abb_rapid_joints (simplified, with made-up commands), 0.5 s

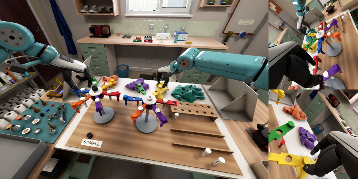R joints 104 25 -105 76 85 -46 25, 618 -83 272, 1 0 -100, 85 52 1, 17, tips 15 24 124, 15 70 125, 6 43 72. L joints 82 71 -55 114 104 -77 -13, 422 268 370, 1 0 -100, -54 84 0, 18, tips 15 -24 124, 15 -70 125, 6 -43 74. Torso joints 365. Base. Head 8 41. Camera 133 12 630, 75 10 -65, 14 -99 0
T_ROB_R: MoveAbsJ [103.6,24.8,-104.6,76.0,85.0,-46.4,24.8], v10, fine, tool0;
T_ROB_R: g_MoveTo 17.2;
T_ROB_R: Set_thumb [14.7,24.3,124.4];
T_ROB_R: Set_index [15.3,69.8,125.4];
T_ROB_R: Set_middle [6.5,43.3,72.2];
T_ROB_L: MoveAbsJ [82.0,71.0,-54.7,114.5,104.4,-76.5,-13.2], v10, fine, tool0;
T_ROB_L: g_MoveTo 17.8;
T_ROB_L: Set_thumb [15.0,-23.8,124.0];
T_ROB_L: Set_index [14.9,-69.9,124.9];
T_ROB_L: Set_middle [6.4,-43.4,73.9];
Set_torso [365.3];
Set_base [0.0,0.0,0.0];
Set_head [7.9,40.8];

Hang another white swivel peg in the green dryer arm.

T_ROB_R: MoveAbsJ [99.8,38.8,-99.7,79.7,98.5,-47.1,-6.5], v200, fine, tool0;
T_ROB_R: g_MoveTo 17.5;
T_ROB_R: Set_thumb [14.9,24.1,124.4];
T_ROB_R: Set_index [15.3,69.9,125.3];
T_ROB_R: Set_middle [6.5,43.3,74.2];
T_ROB_L: MoveAbsJ [81.8,71.1,-54.8,114.5,104.3,-76.3,-13.4], v10, fine, tool0;
T_ROB_L: Set_thumb [15.1,-23.6,124.0];
T_ROB_L: Set_index [14.7,-69.7,124.9];
T_ROB_L: Set_middle [6.3,-43.7,73.7];
Set_torso [366.5];
Set_base [-0.1,-0.1,0.0];
